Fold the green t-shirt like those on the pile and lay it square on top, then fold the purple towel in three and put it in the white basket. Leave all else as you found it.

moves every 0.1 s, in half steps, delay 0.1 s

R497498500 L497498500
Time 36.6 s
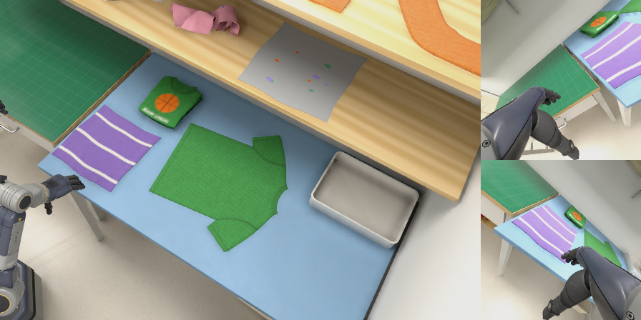C559 R378826407500600500549500587096t515488623i521606624m504606625r487607622l472604602e352828329 L308818471500600500451500413096t515512623i521394624m504394625r487393622l472396602e270821401

B501499500
B502495500
L499500499 B504490500
B506484500
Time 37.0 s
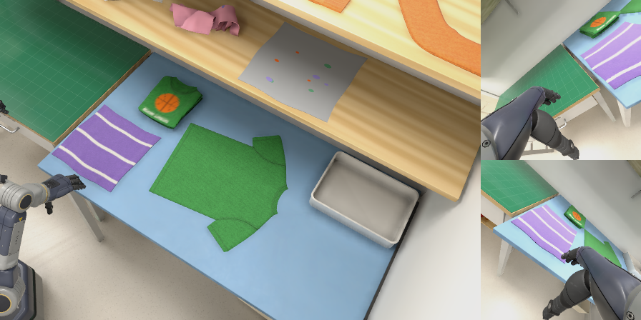C559 R379826407500600500549500587096t515488623i521606624m504606625r487607622l472604602e353828329 L309818471500600500451500413096t515512623i521394624m504394625r487393622l472396602e271821401

B508479500
B509475500
B511471500
B513466500
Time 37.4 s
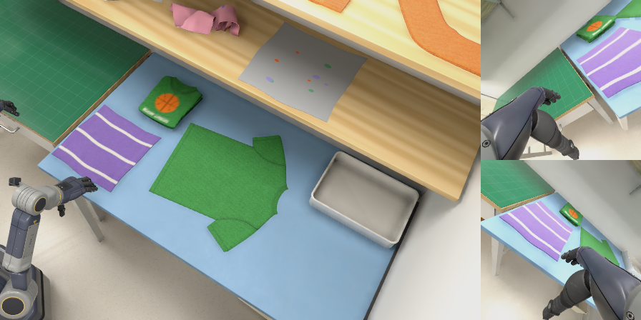C559 R390826405500600500549500587096t515488623i521606624m504606625r487607622l472604602e363828328 L319818469500600500451500413096t515512623i521394624m504394625r487393622l472396602e280821399

B515461500
B516457500
B517454500
B519451500
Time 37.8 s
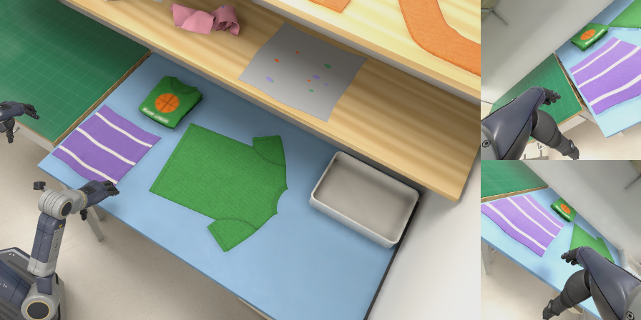C559 R409826402500600500549500587096t515488623i521606624m504606625r487607622l472604602e380828325 L338818467500600500451500413096t515512623i521394624m504394625r487393622l472396602e298821396

B520447500
B521444500
B522442500
B523439499
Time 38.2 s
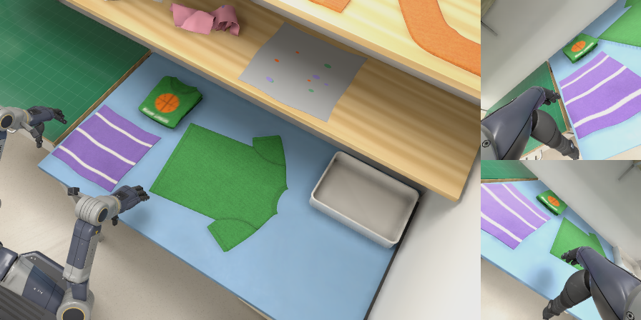C559 R434826399500600500549500587096t515488623i521606624m504606625r487607622l472604602e405828322 L363818463500600500451500413096t515512623i521394624m504394625r487393622l472396602e322821392

B523437499
B524436500
B525436500
B525435500
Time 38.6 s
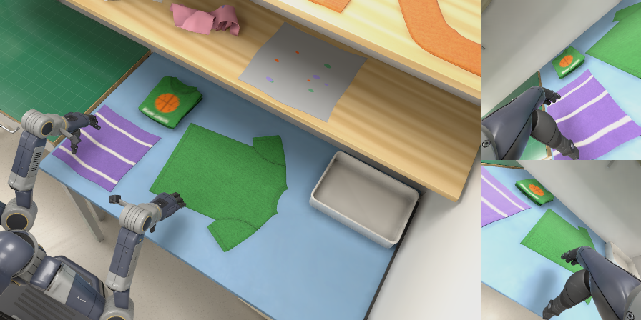C559 R463826394500600500549500587096t515488623i521606624m504606625r487607622l472604602e434828317 L393818458500600500451500413096t515512623i521394624m504394625r487393622l472396602e351821388

B525435500
B525435500
B525435500
B524435500
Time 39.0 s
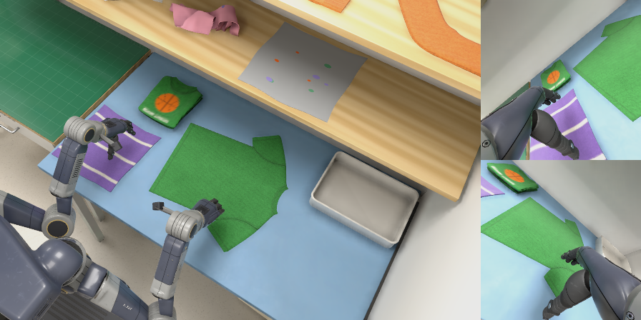C559 R494826389500600500549500587096t515488623i521606624m504606625r487607622l472604602e465828312 L424818453500600500451500413096t515512623i521394624m504394625r487393622l472396602e382821383

B523437500
B523439500
B523441500
B522444500
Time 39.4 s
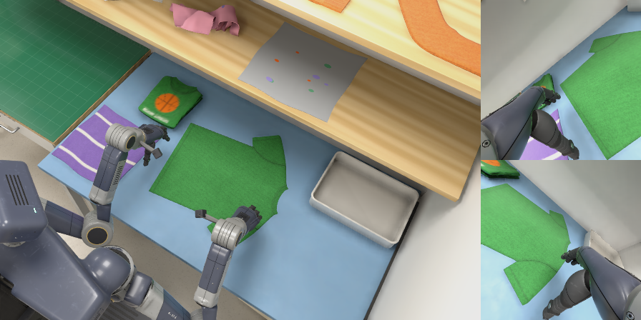C559 R523826384500600500549500587096t515488623i521606624m504606625r487607622l472604602e494828307 L453818449500600500451500413096t515512623i521394624m504394625r487393622l472396602e411821379

B520447500
B519449500
B518453500
B516457500
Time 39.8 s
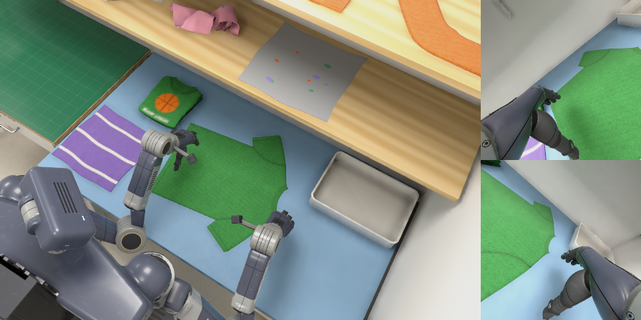C559 R548826381500600500549500587096t515488623i521606624m504606625r487607622l472604602e520828304 L478818445500600500451500413096t515512623i521394624m504394625r487393622l472396602e437821375

B515461499
B513464500
B512469500
B510474500
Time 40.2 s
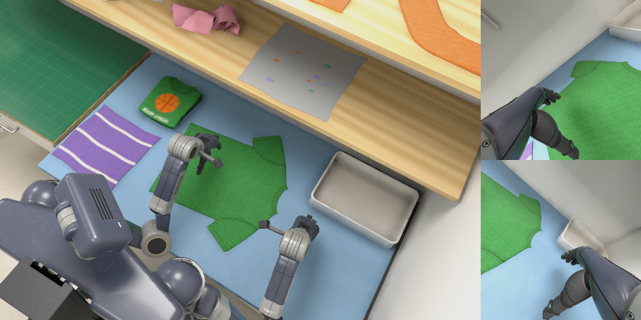C559 R566826378500600500549500587096t515488623i521606624m504606625r487607622l472604602e538828301 L496818442500600500451500413096t515512623i521394624m504394625r487393622l472396602e456821372

B508479500
B506483500
B505488500
B503494500
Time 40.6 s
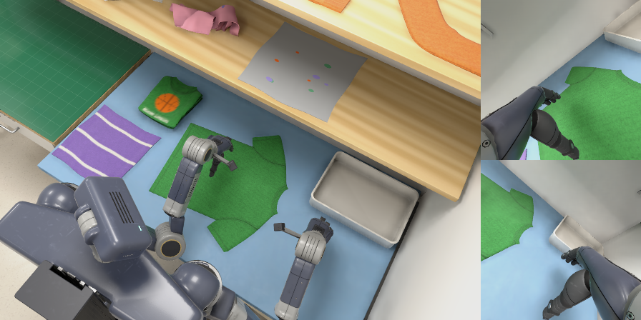C559 R575826376500600500549500587096t515488623i521606624m504606625r487607622l472604602e549828299 L505818441500600500451500413096t515512623i521394624m504394625r487393622l472396602e466821370

hold
hold
hold
hold
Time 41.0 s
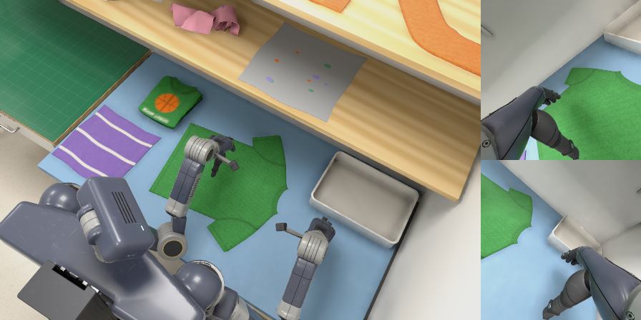C559 R576826376500600500549500587096t515488623i521606624m504606625r487607622l472604602e551828299 L505818441500600500451500413096t515512623i521394624m504394625r487393622l472396602e468821370

hold
hold
hold
hold
hold
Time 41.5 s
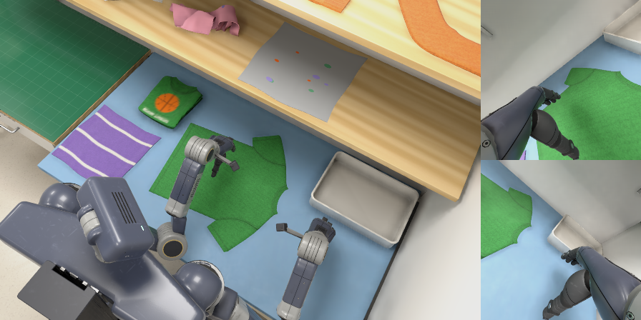C559 R576826376500600500549500587096t515488623i521606624m504606625r487607622l472604602e550828299 L506818441500600500451500413096t515512623i521394624m504394625r487393622l472396602e468821370

R499500499e496500498 L499500499e497498500
Re490498498 Le494496497
Re487494498 Le492494497
Re485494498 Le490492495
